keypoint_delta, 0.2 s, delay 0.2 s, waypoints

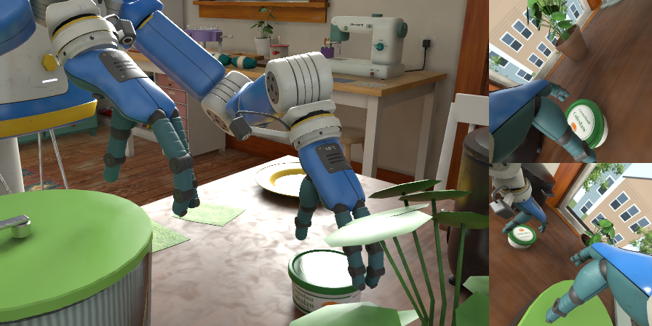R -100 183 473, 0 100 0, 78 0 -62, 96, tips 15 -12 123, 21 106 124, 4 106 125. L 106 299 535, 2 100 1, -45 0 89, 96, tips 15 17 121, 21 -110 122, 4 -111 123. Camera 368, 0 32 95, 100 -1 0

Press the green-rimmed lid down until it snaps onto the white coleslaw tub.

R500500501501500500501500500 L499499501504499493496500510t500486504i500514504m500512503
